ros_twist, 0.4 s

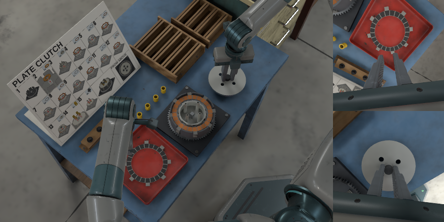R 514 -179 827, 0 0 -100, -70 -72 0, 20. L 587 275 907, 0 0 -100, -67 74 0, 24. Camera 191 574 2140, 28 -34 -90, -77 -63 0

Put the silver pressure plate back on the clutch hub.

right_twist: {linear: {x: 0.004, y: 0.134, z: 0.190}, angular: {x: 0.00, y: 0.00, z: 0.00}}
right_gripper: {position: 0.000}
left_twist: {linear: {x: -0.001, y: -0.001, z: 0.001}, angular: {x: 0.00, y: 0.00, z: 0.00}}
left_gripper: {position: 0.024}
